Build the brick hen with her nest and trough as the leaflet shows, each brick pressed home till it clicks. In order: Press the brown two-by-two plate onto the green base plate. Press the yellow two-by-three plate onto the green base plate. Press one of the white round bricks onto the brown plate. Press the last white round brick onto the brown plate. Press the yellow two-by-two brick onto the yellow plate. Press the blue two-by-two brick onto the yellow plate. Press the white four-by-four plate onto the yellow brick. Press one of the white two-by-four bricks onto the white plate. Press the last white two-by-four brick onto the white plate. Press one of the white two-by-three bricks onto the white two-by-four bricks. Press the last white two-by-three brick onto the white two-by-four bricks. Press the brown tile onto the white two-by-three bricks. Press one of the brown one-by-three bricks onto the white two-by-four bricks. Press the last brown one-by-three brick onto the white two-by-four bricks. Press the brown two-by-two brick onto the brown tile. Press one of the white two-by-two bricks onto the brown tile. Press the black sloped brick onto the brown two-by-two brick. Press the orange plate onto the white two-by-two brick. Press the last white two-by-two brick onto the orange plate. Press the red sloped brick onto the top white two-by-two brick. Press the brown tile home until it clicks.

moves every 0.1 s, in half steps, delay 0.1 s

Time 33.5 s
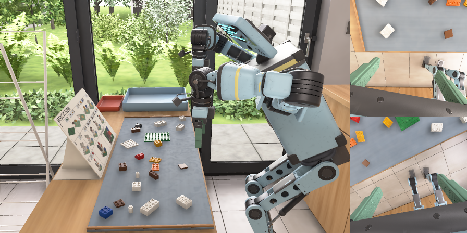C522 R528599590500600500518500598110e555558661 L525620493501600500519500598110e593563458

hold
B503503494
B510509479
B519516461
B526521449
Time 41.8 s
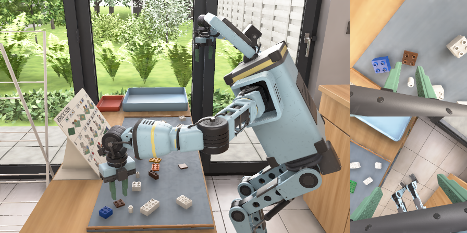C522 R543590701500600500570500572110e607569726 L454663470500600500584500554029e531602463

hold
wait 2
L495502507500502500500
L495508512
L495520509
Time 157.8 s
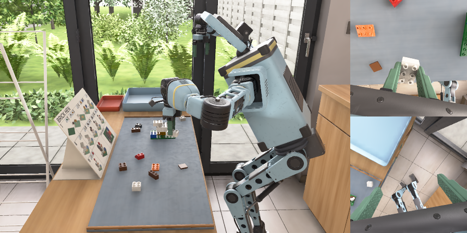C522 R541590737500600500569500572110e605569762 L497644565500600500523500597031e536596495

L486492612502480499500e401508578
L486494612500480500500e408508583
L486498612500480500500e416508590
L488500611501482502500e427506597
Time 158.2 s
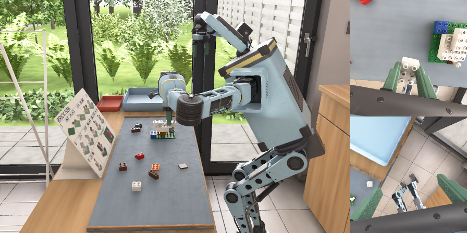C522 R541590737500600500569500572110e605569762 L495643589500600499508501600031e514599513

L488504605501482502500e440506591
L488512593500484500500e452508586
L490520570502488499500
L493528548501492502500
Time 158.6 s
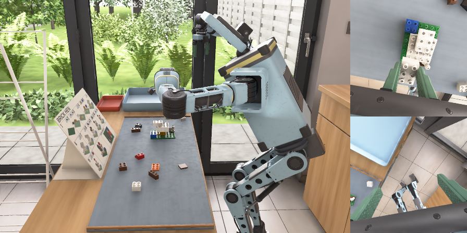C522 R541590737500600500569500572110e605569762 L492644611500600499495501600031e501601533

L498530523501496502500
L501528507
L500522500
L499516498
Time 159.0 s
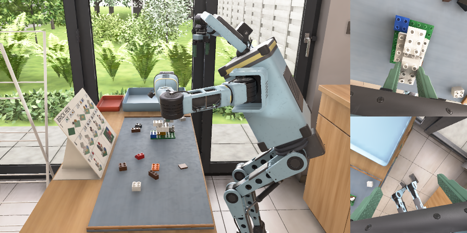C522 R541590737500600500569500572110e605569762 L492650616500600500493500600031e498604539

hold
hold
hold
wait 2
L493500498499500498500
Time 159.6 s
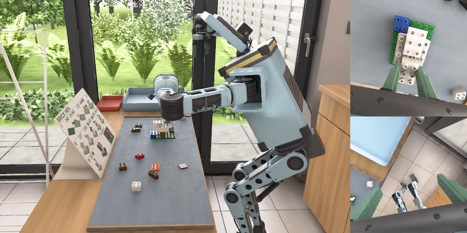C522 R541590737500600500569500572110e605569762 L491652615500600500493500600031e498605539

L487502497497500497500
L490502498
L496504498
L499504498
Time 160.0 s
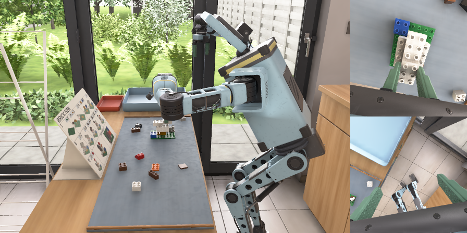C522 R541590737500600500569500572110e605569762 L490652615502600499493501600031e498605539

L500506500
L500506500
L500508500
L500508500
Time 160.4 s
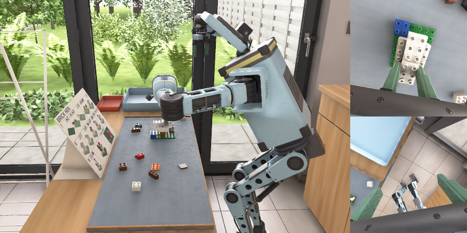C522 R541590737500600500569500572110e605569762 L490653615501600499493501600031e498605539

L500508500
L500512500
L500514500
L500518500
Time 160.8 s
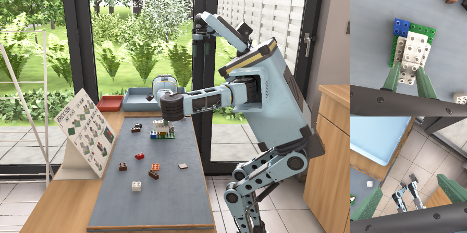C522 R541589737500600500569500572110e605569762 L490654615501600499493501600031e498606539

L500518500
hold
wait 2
L500518500500500497500
L500520500
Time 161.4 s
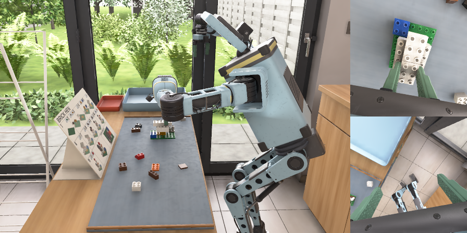C522 R541590737500600500569500572110e605569762 L490654615501600499493501600031e498606539

L500520500500500497500
hold
hold
L500510500
L500502500499500498510
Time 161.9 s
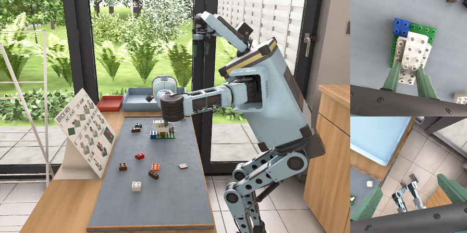C522 R541589737500600500569500572110e605569762 L490654615502600499493501600031e498606539

L500500500499500498508
hold
hold
hold
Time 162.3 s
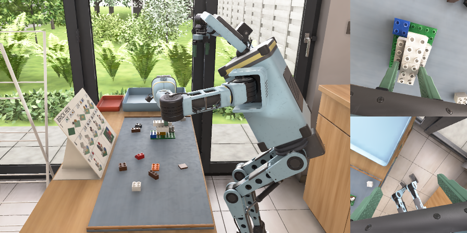C522 R541590737500600500569500572110e605569762 L490654615503600499493502600039e498606539

hold
L500478500
L502456496e499474496
L505454475501498502500
L508466450500494500504
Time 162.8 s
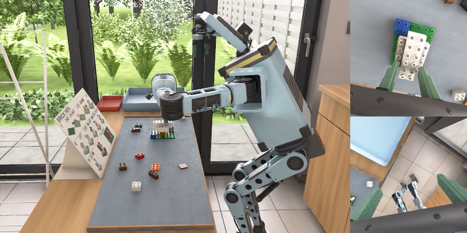C522 R541589737500600500569500572110e605569762 L490650615503600499493502600039e498604539

L511480426500490500500
L515490408500490500500
L518500402500490500500
L518508402500488500500
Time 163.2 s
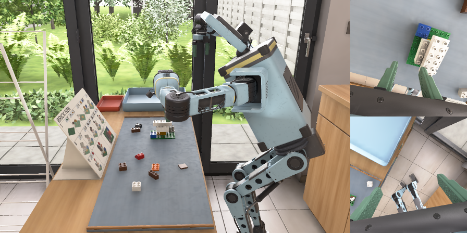C522 R541590737500600500569500572110e605569762 L492645600502600499487501599043e505601525

L518514402498488501500
L520518401498490501500
L522518404500490500500
L523520406500490500500
